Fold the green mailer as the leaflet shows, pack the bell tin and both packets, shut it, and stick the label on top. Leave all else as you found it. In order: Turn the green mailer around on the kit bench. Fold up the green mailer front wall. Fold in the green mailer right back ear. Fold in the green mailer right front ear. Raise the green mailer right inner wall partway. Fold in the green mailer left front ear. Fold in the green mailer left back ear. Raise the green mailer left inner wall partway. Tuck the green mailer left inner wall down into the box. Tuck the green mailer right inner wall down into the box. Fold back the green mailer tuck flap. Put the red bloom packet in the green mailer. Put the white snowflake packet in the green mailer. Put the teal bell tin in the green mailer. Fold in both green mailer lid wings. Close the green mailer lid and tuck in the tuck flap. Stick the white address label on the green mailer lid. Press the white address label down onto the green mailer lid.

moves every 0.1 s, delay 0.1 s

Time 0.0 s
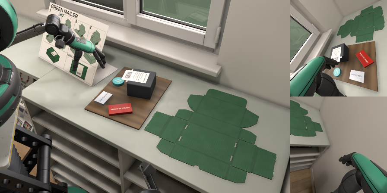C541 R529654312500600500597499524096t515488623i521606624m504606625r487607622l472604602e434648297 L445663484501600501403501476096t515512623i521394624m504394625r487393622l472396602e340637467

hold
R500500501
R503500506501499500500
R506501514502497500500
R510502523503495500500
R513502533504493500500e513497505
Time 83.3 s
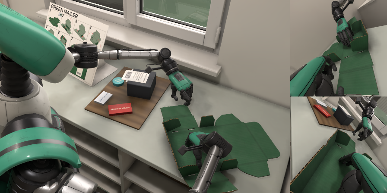C541 R547705405501600503479497598096t515488622i521604625m504606625r487606622l472604602e513648310 L540702471516596479445526579028t516483607i516423608m506456574r490460566l478461560e442652486

L496516506500501501500
L501511500
L502510500
L502507500
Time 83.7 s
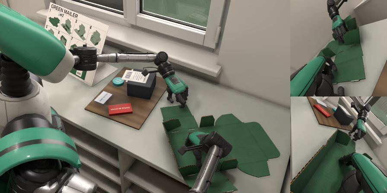C541 R547705405501600503479497598096t515488622i521604625m504606625r487606622l472604602e513648310 L539707472515597479446526580028t516483607i516423608m506456574r490460566l478461560e442653485

hold
Rm499493502 L501504500
Lt501500500
hold
Lt501500500
Rm500493503
hold
hold
hold
Lt501500500
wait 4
Lt502501501
Rm499494502
L502504497
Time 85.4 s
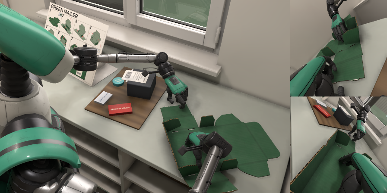C541 R547705405501600504479496598096t515488622i521604625m504606626r487606622l472604602e513648310 L539707472515597479446526580028t516483607i516423608m506456574r490460566l478461560e442654484

L503504493
Rm500494501 L503504490t501501500
L503504490
L503504492
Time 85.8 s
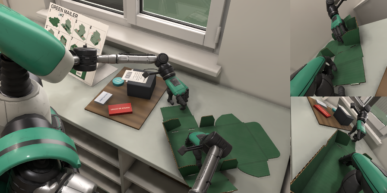C541 R547705405501600504479497598096t515488622i521604625m504606625r487606622l472604602e513648310 L539707469515597479446526580028t517483607i516423608m506456574r490460566l478461560e442654484

hold
L502499498
L502490498
L502481496499501500500e498491507
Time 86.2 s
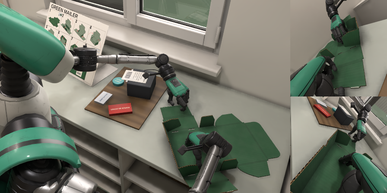C541 R547705405501600503479497598096t515488622i521604625m504606625r487606622l472604602e513648310 L539705468515597479446526580029t517484607i516423608m506456574r490460566l478461560e442654485

L503477492500502500500t500499500
Rm499494503 L504477486500504500500t500498499
L504478480499506500500
L504481485
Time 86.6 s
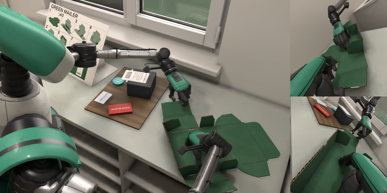C541 R547705405501600503479497598096t515488622i521604625m504606625r487606622l472604602e513648310 L540696465514597479449526582030t516484607i516423608m506456574r490460566l478461560e442650487

L502487501499499501500t501497499
L500502517500495501500t500499500
L498525524500495500500t500501500
L498539520500496500500
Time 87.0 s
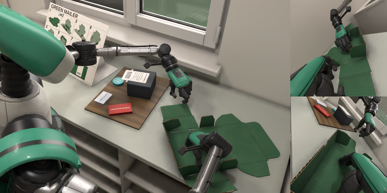C541 R547705405501600504479497598096t515488622i521604625m504607626r487606622l472604602e513648310 L540694466514597479448526581027t516482606i516423608m506456574r490460566l478461560e442649487

L500538510
Rm500494501 L502526500
L503513493
L503504489500501500500e502499499
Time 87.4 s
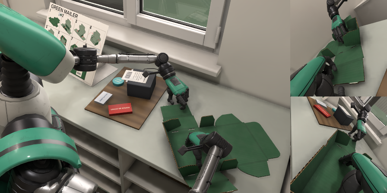C541 R547705405501600504479497598096t515488622i521604625m504606625r487606622l472604602e513648309 L539707470515597479446526580028t517483606i516423608m506456574r490460566l478461560e442654485

Rt500504501 L503501486500503500500
Rm499494502 L504495485498504499500
L504485483494505497500
L504474480492506496500t502497499
